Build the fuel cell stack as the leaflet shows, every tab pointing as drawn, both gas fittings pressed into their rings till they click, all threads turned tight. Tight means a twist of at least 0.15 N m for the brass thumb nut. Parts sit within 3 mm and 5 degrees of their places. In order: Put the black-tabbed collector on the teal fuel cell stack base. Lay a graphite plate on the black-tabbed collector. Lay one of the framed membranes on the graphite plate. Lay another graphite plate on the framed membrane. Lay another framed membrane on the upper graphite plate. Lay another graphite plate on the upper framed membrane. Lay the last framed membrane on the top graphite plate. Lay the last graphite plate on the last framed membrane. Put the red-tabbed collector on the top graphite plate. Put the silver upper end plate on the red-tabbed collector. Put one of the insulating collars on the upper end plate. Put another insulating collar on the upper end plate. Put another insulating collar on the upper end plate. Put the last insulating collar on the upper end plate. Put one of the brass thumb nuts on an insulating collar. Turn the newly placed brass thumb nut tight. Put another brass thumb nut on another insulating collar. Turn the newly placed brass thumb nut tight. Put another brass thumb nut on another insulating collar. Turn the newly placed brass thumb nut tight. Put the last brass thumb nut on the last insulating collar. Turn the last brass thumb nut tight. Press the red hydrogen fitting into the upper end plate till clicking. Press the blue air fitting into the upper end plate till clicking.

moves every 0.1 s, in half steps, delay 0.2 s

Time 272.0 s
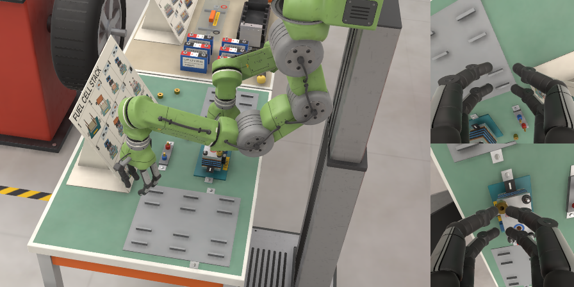C543 R519797572500600500407500537009t518488647i518513647m482513647r482488646e569744630 L461797528498600499418498557028t518522647i518478647m482478647r482522646e537754535

R502510500e498516498
R502514500502500502500e500510498
R502514500
R504520501
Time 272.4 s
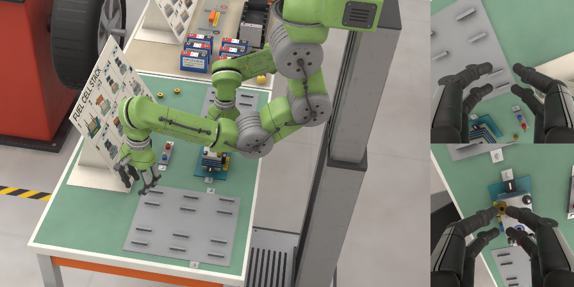C543 R519798572500600500407500537009t518487647i518512646m482513647r482488646e569746630 L461797528497600499418498557028t518522647i518478647m482478647r482522646e537755535

R504524501t500502500i500499501m500498500r500502500
R502524502t500504499i500495499m500493498r500506498
Rt500509497i500487496m500486494r500513495
Rt500513494i500480492m500481490r500518491
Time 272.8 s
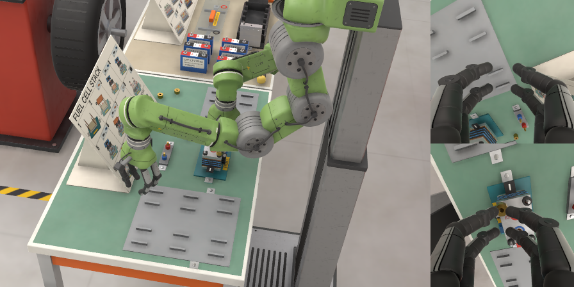C543 R519798572498600499407499537008t518488646i518513646m482512647r482489646e569746630 L462796528497600499418498557028t518522647i518478647m482478647r482522646e537755535

Rt500512495i500482493m500486493r500514493
R502524502504502497500m500488494r500512494
R505524503504504497500
R506524501504514497500
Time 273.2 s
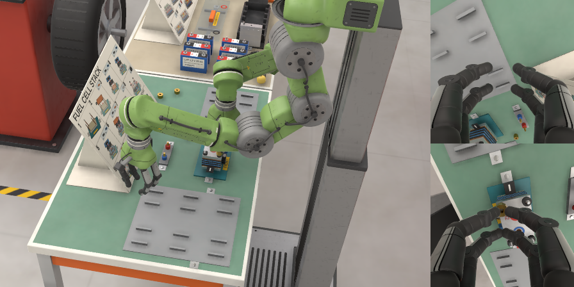C543 R519798571498600498407499537005t518490645i518511645m482505644r482494644e569746630 L462796528497600499418498557028t518522647i518478647m482478647r482522646e537755535

R508522501506526497500
R508522501505534495500
R508522501503538495500
R510524501503538495500
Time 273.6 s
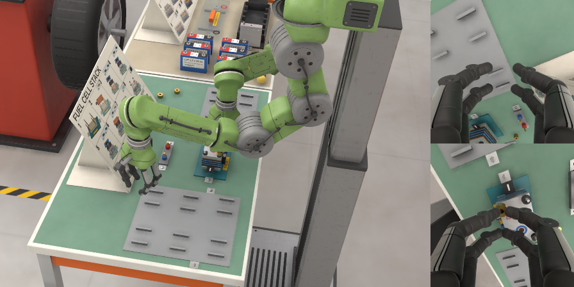C543 R519798571499600499416500554005t517490645i518511645m482505644r482494644e569747630 L462796528497600499418498557028t518522647i518478647m482478647r482522646e537755535

R510522499504536497500
R508522501506524497500
hold
hold
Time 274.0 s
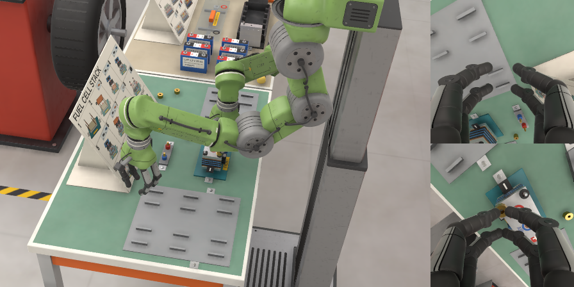C543 R520798571498600499427499569005t516491645i518511645m482505644r482494644e569748630 L462796528497600499418498557028t518522647i518478647m482478647r482522646e537755535

R508524503503516495500
R510526501503530495500
R510526501503538495500
R510526499503538495500
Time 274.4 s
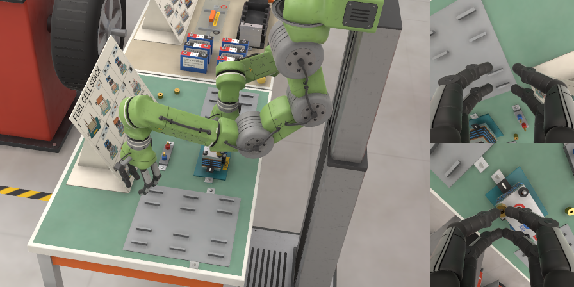C543 R521798570498600499437500578005t516491645i518512645m482505644r482494644e569749630 L462796528497600499418498557028t518522647i518478647m482478647r482522646e537755535

R510526499503538495500
R510526499503536494500
R508526499503524494500
R508526501
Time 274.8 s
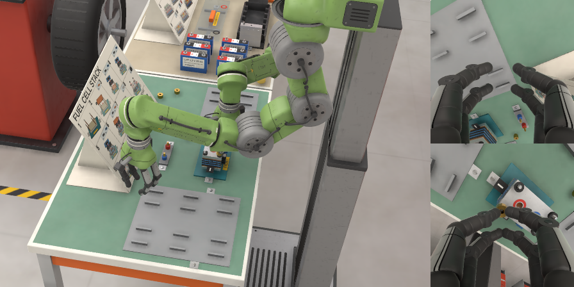C543 R521798569497600499456500590005t516491645i518512645m482505644r482494644e569750630 L462796528497600499418498557028t518522647i518478647m482478647r482522646e537755535

hold
R506526503503502494500
R508526503503504494500
R510526501503516494500
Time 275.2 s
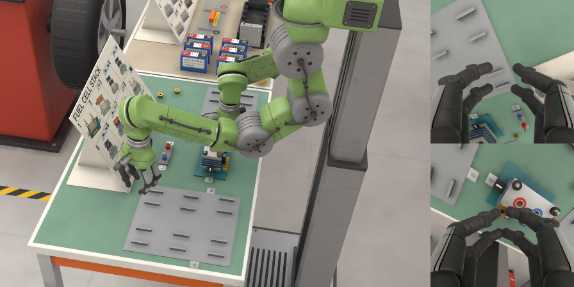C543 R521798569498600499460500592005t516491645i518512645m482505644r482494644e568750630 L462796528497600499418498557028t518522647i518478647m482478647r482522646e537755535

R510528499503528495500
R512528498503536494500
R512528498503538494500
R512528496501540494500
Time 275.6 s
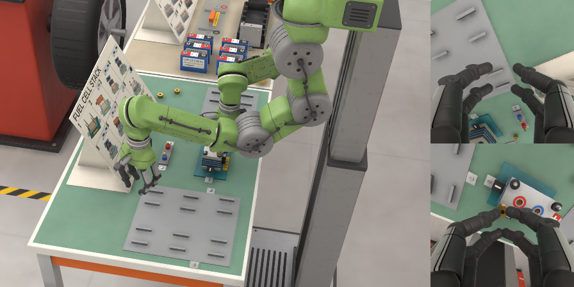C543 R521798568497600499475500597005t516491645i518512645m482505644r482494644e568751629 L462796528497600499418498557028t518522647i518478647m482478647r482522646e537755535

R512528498501536494500
R512528500503524492500
R512528502503512492500
R512528502
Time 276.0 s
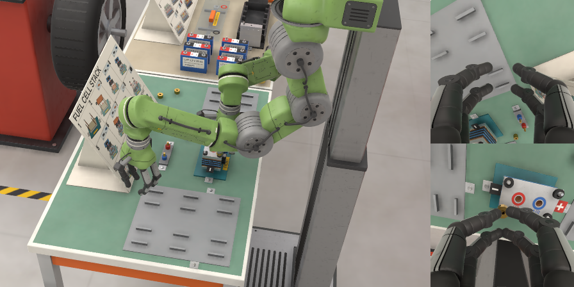C543 R521798567497600499497501600005t516492644i518513645m482505644r482494644e568752628 L461797528497600499418498557028t518522647i518478647m482478647r482522646e537755535

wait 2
R510522503t502505498i500486496m500493497r500507497
R508516503t502499500i500495499m500502500r500498500
R506506503t502494502i500501501m500508502r500492502
R506498503t501494502i500502502m500508502r500492502
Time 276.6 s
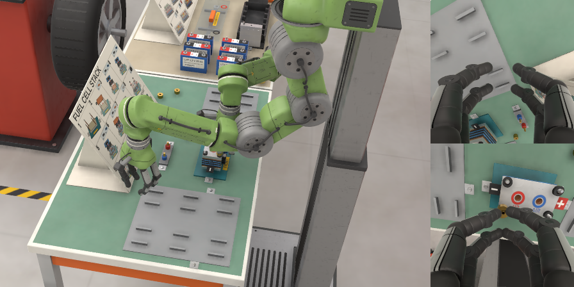C543 R521798567497600500498500600005t516492644i518513645m482506644r482494644e567752628 L461797528497600499418498557028t518522647i518478647m482478647r482522646e537755535

R504494501t502493503
R504490499t501493503i500503502
Rt501498501i500501501
R502496502t500501500
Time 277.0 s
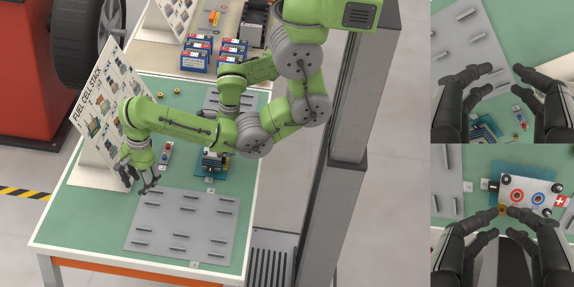C543 R522797567500600500499500600014t519484647i518515647m482514646r482486646e567751628 L461797527498600499418498557028t518522647i518478647m482478647r482522646e537755535

Rt500502499i500499499
hold
hold
R501492506500502500500t500496500i500505500m500505500r500495500
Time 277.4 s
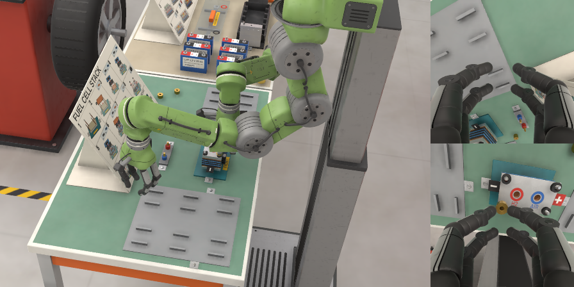C543 R522797568500600500499500600012t519485647i518514646m482514646r482486646e567751628 L461797528498600499418498557028t518522647i518478647m482478647r482522646e537755535

R496484517498506502500t500492500i500508500m500508500r500492500
R486486544498514502500
R476494574500524500500
R466498593500530500500
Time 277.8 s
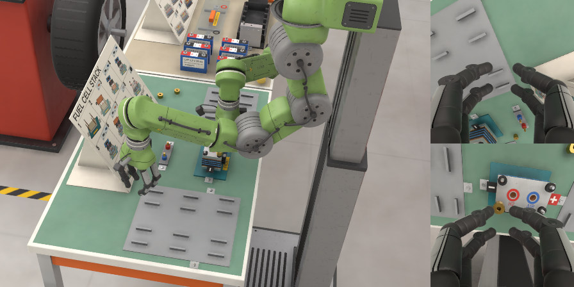C543 R520794571499600500503501600025t519479647i518520646m482520646r482480646e568750630 L461797527498600499418498557028t518522647i518478647m482478647r482522646e537755535

R464500602500532500500
R462500604502532500500
R462500604502532500500
R462502604502534502500
